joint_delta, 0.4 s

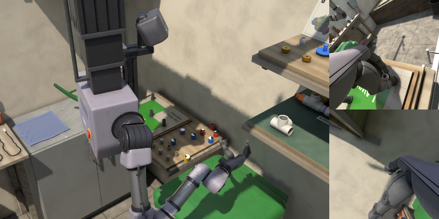R joints -12 26 134 56 -27 82, 479 -197 371, 36 91 21, 93 -32 -19, 96, tips 15 -12 123, 26 105 124, 5 106 125, -16 106 122, -40 102 103. L joints 12 58 47 76 -111 -149, 239 671 91, 0 0 -100, 42 91 0, 15, tips 15 -32 124, 22 -63 125, 5 -61 124, -12 -43 55, -28 -40 51. Torso joints 589. Base. Camera -276 -1206 1385, 33 76 -57, 92 -40 0

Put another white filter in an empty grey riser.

R500499500500500500500 L474517535536501524510t500504500i500496500m500489503r500502504l500501503
